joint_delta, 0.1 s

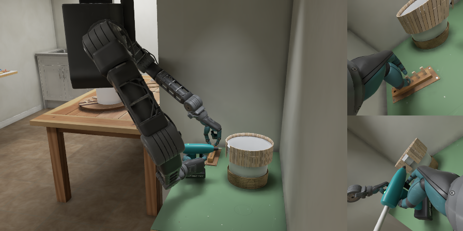R joints 31 28 -107 82 -93 -51 -132, 350 55 127, 13 99 -8, 99 -14 -4, 34, tips 14 16 124, 14 84 125, 6 45 63, -10 43 56. L joints 30 57 -72 93 29 -26 40, 479 279 82, -1 -2 -100, -94 35 0, 6, tips 15 -32 124, 16 -62 125, 7 -43 74, -10 -40 66. Torso joints 665. Camera 137 -1215 735, 9 95 -31, 99 -10 -2

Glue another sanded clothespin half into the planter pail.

R500500500501500500500485t503511499i501489500m500500500r499501500 L496489500484495507499494t501493498i501507498m500500497r500500498
